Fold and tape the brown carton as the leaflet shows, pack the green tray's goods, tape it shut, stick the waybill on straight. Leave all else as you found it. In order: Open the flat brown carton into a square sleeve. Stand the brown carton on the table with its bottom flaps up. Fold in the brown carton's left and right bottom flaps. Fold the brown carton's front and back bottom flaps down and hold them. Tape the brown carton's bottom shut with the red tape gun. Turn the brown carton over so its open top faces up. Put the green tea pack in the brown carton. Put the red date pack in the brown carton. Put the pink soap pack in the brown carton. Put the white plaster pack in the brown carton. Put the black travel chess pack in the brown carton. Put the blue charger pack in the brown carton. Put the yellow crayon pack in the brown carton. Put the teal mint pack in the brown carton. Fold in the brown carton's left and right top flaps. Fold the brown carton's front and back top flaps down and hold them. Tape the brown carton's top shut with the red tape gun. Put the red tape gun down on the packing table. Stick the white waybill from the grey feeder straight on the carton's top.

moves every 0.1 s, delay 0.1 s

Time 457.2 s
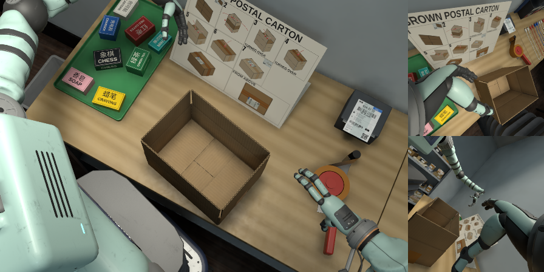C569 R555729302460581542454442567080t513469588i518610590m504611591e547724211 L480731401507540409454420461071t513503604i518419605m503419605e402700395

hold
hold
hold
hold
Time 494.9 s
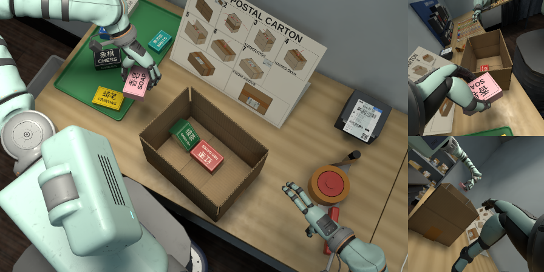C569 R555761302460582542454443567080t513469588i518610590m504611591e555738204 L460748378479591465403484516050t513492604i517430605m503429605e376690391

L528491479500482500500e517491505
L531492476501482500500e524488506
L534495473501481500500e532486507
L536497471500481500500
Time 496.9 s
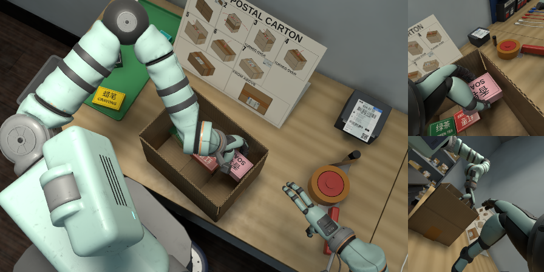C569 R555762302460582542454443567080t513469588i518610590m504611591e555738204 L520778335514592464435481427050t513492605i517430605m503429605e461692380

L498551500e505559508
L498549501e496568511
L498539502e492559508
L498527501e492542504
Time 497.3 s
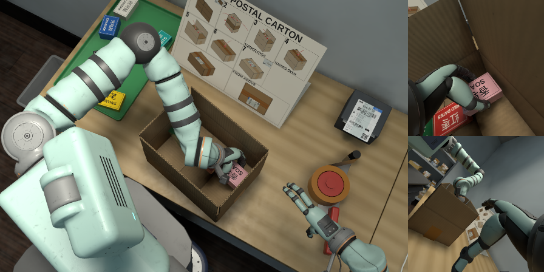C569 R555762302460581542454442567080t513469588i518610590m504611591e555738204 L520800335514592464435481427050t513492605i517430605m503429605e461718384

L498513500e495523502
hold
hold
hold
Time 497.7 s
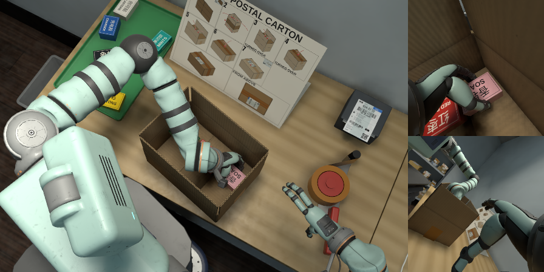C569 R555761302460581542454442567080t513469588i518610590m504611591e555738204 L520805335515592464434482427050t513492605i518430605m503429605e459723385

Lt500491499i500506500m500503500
L498499501t500497500i500502500m500501500
L498496501t500501500i500499500m500499500
L499490500t500501500i500498500m500498500
L499471500t500502500i500498500m500498500
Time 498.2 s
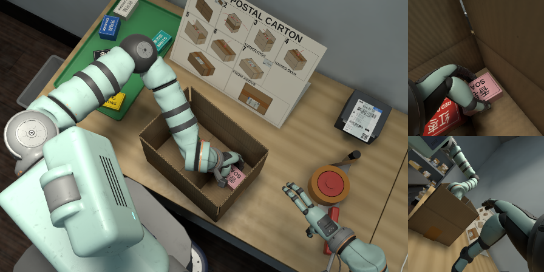C569 R555762302460581542454442567080t513469588i518610590m504611591e555738204 L520804335514592464435482427052t513494605i518429605m503428605e459722385

L498452500t500502500i500498500m500497500
L498445500t500506500i500493500m500494500e497455502
L498443500t500505500
L498443499
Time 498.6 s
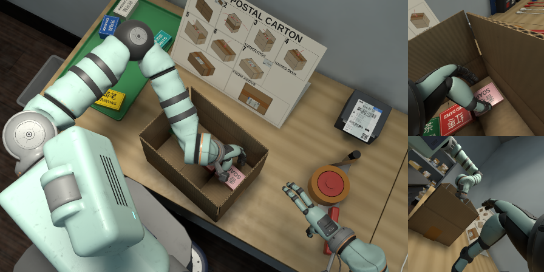C569 R555761302460581542454442567080t513469588i518610590m504611591e555737204 L520784335515592464435482427061t513497605i518424605m503424605e457704386

L498444500
L498444500
L498445501
L494451506500498500500
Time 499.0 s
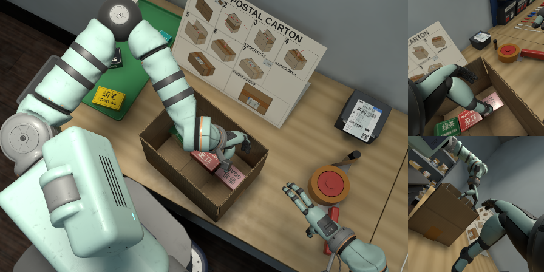C569 R555762302460581542454442567080t513469588i518610590m504611591e555738204 L520759335515592464435482427065t513500605i518421605m503421605e451685386

L488461513501496500500
L479477526501494501500
L470491538501491501500
L466497544501490500500
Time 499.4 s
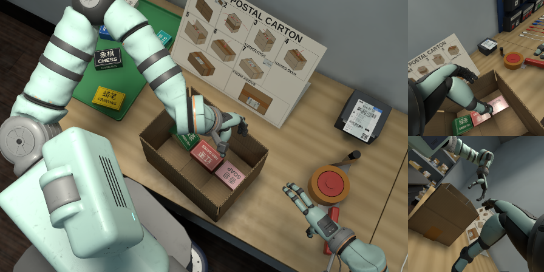C569 R555761302460581542454442567080t513469588i518610590m504611591e555738204 L513746344517593466440482422065t513500605i518421605m503421605e437677389

L465499545501490500500
L465500544501489501500
L466500543501489501500
L466500544502490501500
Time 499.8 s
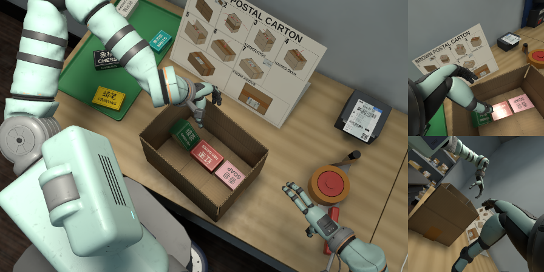C569 R555761302460581542454442567080t513469588i518610590m504611591e555738204 L498745363522593470454483413065t513500605i518421605m503421605e416679395

L466500545502489501500
L466501545501489501500
L466502545501489501500
L468505544502487500500
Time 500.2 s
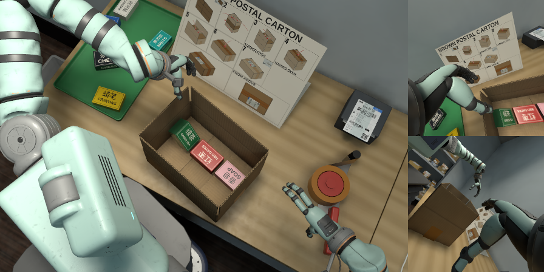C569 R555761302460581542454442567080t513469588i518610590m504611591e555738204 L484746382526593475468484407065t513500605i518421605m503421605e394683395

L471509543502486500500
L474513542502485501500
L476516542502483501500
L478520542503482501500
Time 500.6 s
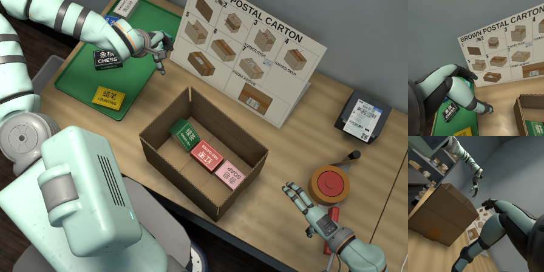C569 R555761302460581542454442567080t513469588i518610590m504611591e555738204 L471751402530594483490486402065t513500605i518421605m503421605e383687393

L479522542503482501500e499505501
L480522542502481500500
L480522541503481500500
L480522541503481501500
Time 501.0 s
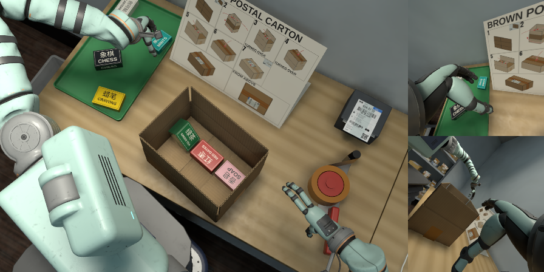C569 R555761302460581542454443567080t513469588i518610590m504611591e555738204 L462761421532594494518488402065t513500605i518421605m503421605e382690394

L480523542502481500500
L480523542503481500500
L481522541503481501500
L481522541503481500500
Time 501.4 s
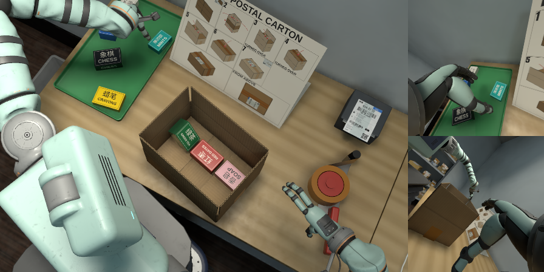C569 R555761302460582542454443567080t513469588i518610590m504611591e555738204 L452771440531595507545492411065t513500605i518421605m503421605e386695397

L481523541503481500500
L481523542502482500500e524513509
L482523542502482500500
L482522541503481501500
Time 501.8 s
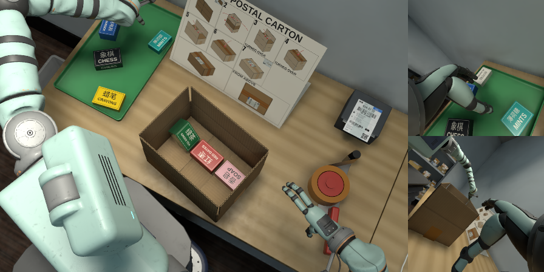C569 R555761302460582542454443567080t513469588i518610590m504611591e555738204 L443782459527595517568494427065t513500605i518421605m503421605e395701401

L482522541503481501500
L482522542503481500500
L484521539503482500500
L490513523502489500500
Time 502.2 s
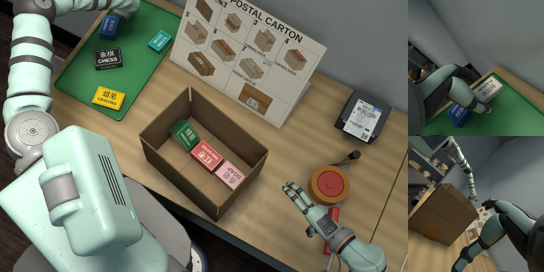C569 R555761302460582542454443567080t513469588i518610590m504611591e555738204 L434792477520594527586496449065t513500605i518421605m503421605e407714403

hold
hold
hold
hold
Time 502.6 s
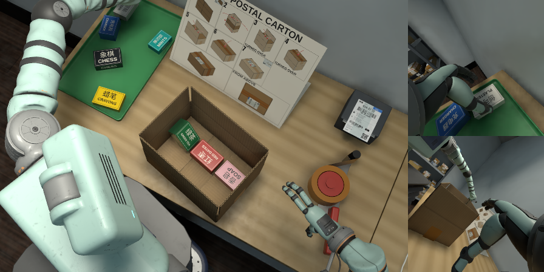C569 R555761302460582542454443567080t513469588i518610590m504611591e555737204 L432795481518594529589497454065t513500605i518421605m503421605e409716403

hold
L501499500
L501499500
hold
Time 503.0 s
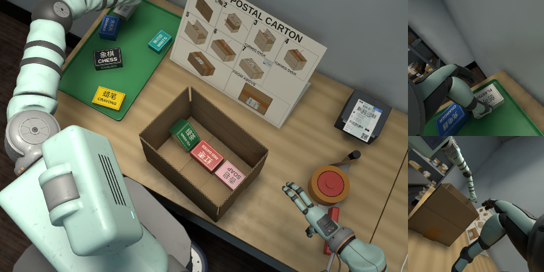C569 R555761302460582542454443567080t513469588i518610590m504611591e555738204 L433795481518594529589497454065t513500605i518421605m503421605e410717403

hold
L500513499
L501527499
L500527500
